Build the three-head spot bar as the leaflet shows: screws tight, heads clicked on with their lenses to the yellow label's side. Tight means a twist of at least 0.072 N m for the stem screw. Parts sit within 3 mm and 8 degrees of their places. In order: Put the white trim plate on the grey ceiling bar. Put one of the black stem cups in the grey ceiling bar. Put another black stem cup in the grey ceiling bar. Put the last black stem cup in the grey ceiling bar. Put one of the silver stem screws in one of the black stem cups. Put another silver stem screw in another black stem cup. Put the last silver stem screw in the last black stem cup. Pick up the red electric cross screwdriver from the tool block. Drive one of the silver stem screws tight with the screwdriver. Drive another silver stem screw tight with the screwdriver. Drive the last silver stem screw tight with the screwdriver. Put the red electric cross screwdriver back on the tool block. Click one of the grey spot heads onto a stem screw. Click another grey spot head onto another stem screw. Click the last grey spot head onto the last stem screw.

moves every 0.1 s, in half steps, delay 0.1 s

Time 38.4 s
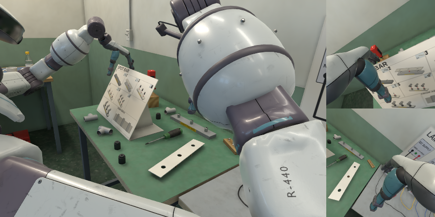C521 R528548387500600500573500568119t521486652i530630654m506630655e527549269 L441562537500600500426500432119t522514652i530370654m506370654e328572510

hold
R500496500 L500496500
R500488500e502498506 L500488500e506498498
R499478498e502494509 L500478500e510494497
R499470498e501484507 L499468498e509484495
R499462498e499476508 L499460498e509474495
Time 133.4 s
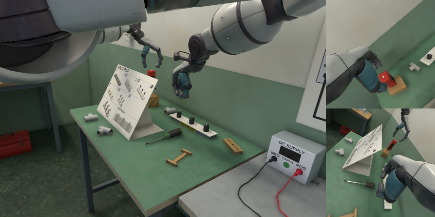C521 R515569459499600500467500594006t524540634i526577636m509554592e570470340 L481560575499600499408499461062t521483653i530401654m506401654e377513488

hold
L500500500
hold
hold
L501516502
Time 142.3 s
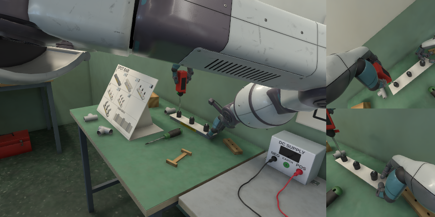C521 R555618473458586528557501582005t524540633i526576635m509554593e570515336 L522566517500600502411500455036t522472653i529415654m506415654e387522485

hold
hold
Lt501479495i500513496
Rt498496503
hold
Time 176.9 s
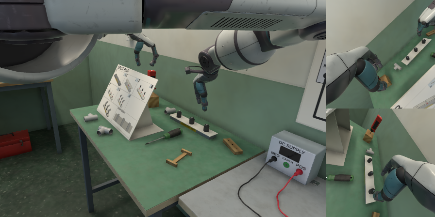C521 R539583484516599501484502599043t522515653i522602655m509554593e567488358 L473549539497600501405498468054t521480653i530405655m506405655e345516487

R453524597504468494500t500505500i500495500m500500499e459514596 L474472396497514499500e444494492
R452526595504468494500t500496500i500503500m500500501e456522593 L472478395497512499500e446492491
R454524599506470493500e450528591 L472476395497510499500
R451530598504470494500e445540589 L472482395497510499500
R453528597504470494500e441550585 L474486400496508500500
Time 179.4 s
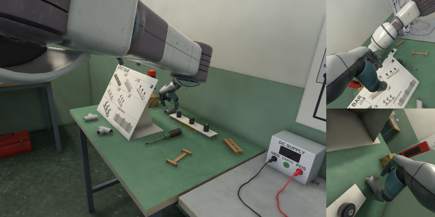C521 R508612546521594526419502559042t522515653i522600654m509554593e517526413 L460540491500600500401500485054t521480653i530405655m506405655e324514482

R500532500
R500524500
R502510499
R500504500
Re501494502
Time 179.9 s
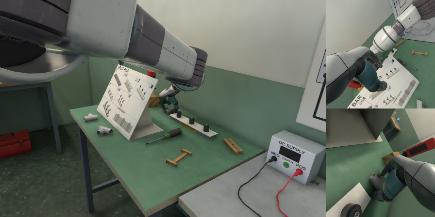C521 R508617546521594526419502559042t522515653i522600654m509554593e514529413 L460540491500600500401500485054t521480653i530405655m506405655e324514482

Rt500503500i500498500
Rt500506500i500495500
Rt500509500i500492500
Rt500511500i501490500
Rt500510500i501489500
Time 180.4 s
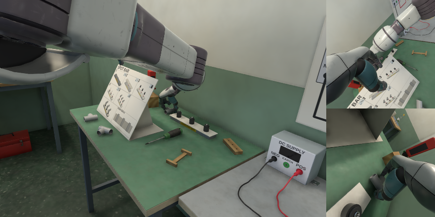C521 R508617546521594526419502559030t522523653i522593654m509554593e514528414 L460540491500600500401500485054t521480653i530405655m506405655e324514483

Rt500503500i500496500
Rt501513497i501487497m500500497
Rt502524494i503476494m500499496
Rt502528492i504474492
Rt502529492i504473493m500500496
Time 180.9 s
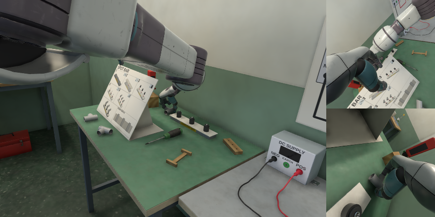C521 R508617546521594526419502559022t521528653i522586654m509554589e514528414 L460540491500600500401500485054t521480653i530405655m506405655e324514483

Rt503530492m500500496
Rm500500496
Ri504473492m500500496
R500496500
R500478500t503528492i504474492m500500496
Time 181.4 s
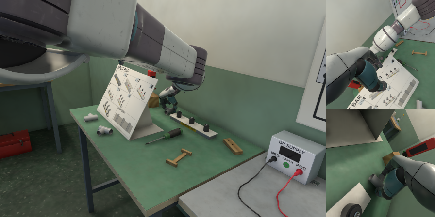C521 R508617546521594526419502559022t521528653i522586654m509554583e514528414 L460540491500600500401500485054t521480653i530405655m506405655e324514483

R502458499500504500500
R507442491500512500500i504475493m500501497
R510440474500522500500e574438465
R519446453501530502500e590420452
R526456434501534502500
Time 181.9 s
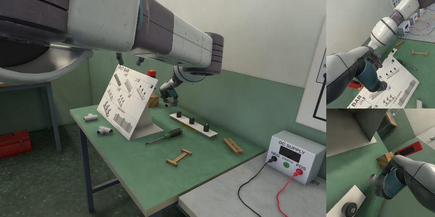C521 R511603541525594523429502570022t521528653i523586654m509555579e530514406 L460540491500600500401500485054t521480653i530405655m506405655e324514482

R531474421499534503500
R531480417499532503500e571438438
R533486411499534503500e567464429
R535494406499536503500e564482422
R538492403501536502500t504527493m500501499
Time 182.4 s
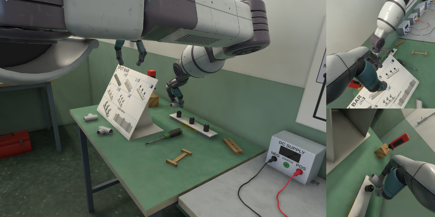C521 R520598518530594514454501589022t521528653i523586654m509555579e550500389 L460540491500600500401500485054t521480653i530405655m506405655e324514482

R537496399500538500500
R537498399498538501500
R535500400498538501500e541510419
R537502399500538500500e536508421
R536504397497538499500
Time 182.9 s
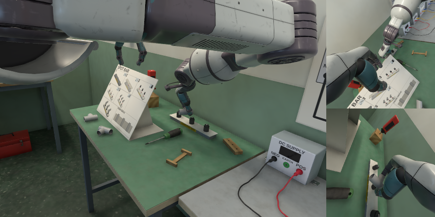C521 R530597490532594505487500599023t522528653i523586654m509556578e563503365 L460540491500600500401500485054t521480653i530405655m506405655e324514482

R538506396497538499500
R539506398497538499500
R540508397497538499500e521504432
R541508399497538499500e518500436
R540512402496538500500e513504440
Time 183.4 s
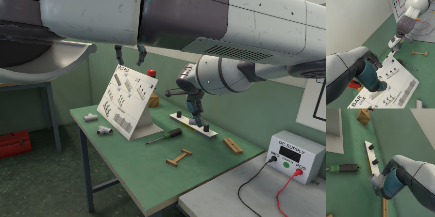C521 R541599462532595493522500598023t522528653i523586654m509556578e570505345 L460540491500600500401500485054t521480653i530405655m506405655e324514482

R540520406496538500500e510510443
R538530416496538500500e505514456
R531542430496536500500i503476494e501520471
R523544453497530499500e498520490
R513548475497522499500
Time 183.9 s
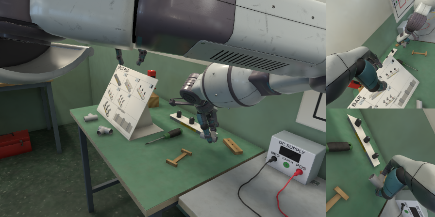C521 R549606442527595483552501586023t522528653i522586654m509556578e571509334 L460540491500600500401500485054t521480653i530405655m506405655e324514482

R506544489497514499500
R503532497
R500528500498502501500
R500526500t503526494i503477494
R500518500t502513498i502488498
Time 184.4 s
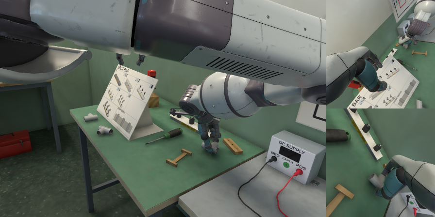C521 R550615440526594479557502582023t522528653i522586654m509556578e570514336 L460540491499600500401499485054t521480653i530405655m506405655e324514482

R499510498t500500499i500499500
Rt500499500i500501500
R500500500
Ri500502500
Rt500500499i499502500
Rt500496499i499506500m500500501
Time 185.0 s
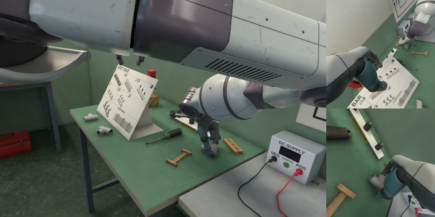C521 R550617440526594479557502582026t521525653i522588654m509556578e570514336 L460540491500600500401500485054t521480653i530405655m506405655e324514482

Rt500491500i499511500m500499506
Ri499514500m500500507
Ri500507500m500500507
Rt500499500i500501500m500500507
Rm500499506
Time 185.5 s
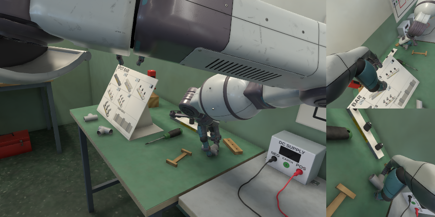C521 R550617440526594479557502582041t521517653i521601654m509555586e570514336 L460540491500600500401500485054t521480653i530405655m506405655e324514482

Rm500499505
hold
Rm500500502
hold
hold
R500476500500498500500t500496500i500503500e505484496
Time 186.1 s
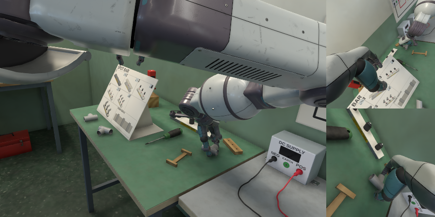C521 R550617440526594479557502582039t521517653i521599654m509554593e570514336 L460540491500600500401500485054t521480653i530405655m506405655e324514482

R500454500499494498500t500492500i500507500e507472491
R498452501498484496500t500490500i500510500e508470483
R496466500498474494500i500507500
R494482496497468493500
R497486497496466491500
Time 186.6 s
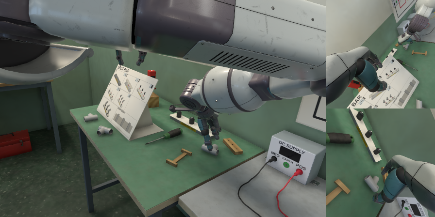C521 R550607440533593483542501591054t521507653i521609654m509554593e572508332 L460540491500600500401500485054t521480653i530405655m506405655e324514482

R495494498496466491500
R495498498499466492500e504486479
R495500498499466492500
R495500498499464492500
R494502496499464492500
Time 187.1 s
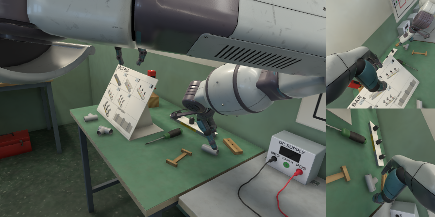C521 R549606440545589494511501599054t521507653i521609654m509554593e573505326 L460540491500600500401500485054t521480653i530405655m506405655e324514482

R498502494500466491500
R496502495501466493500
R496502495501466493500e502486475
R496500495503466492500
R497500497503464492500
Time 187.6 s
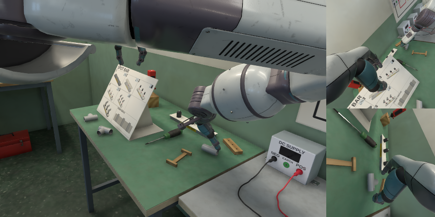C521 R548606440552585511479501598054t521507653i521609654m509554593e573503319 L460540491500600500401500485054t521480653i530405655m506405655e324514482

R496504495503464492500
R498502494504466494500
R498502494504466494500
R500504496506466493500
R500506496506466493500
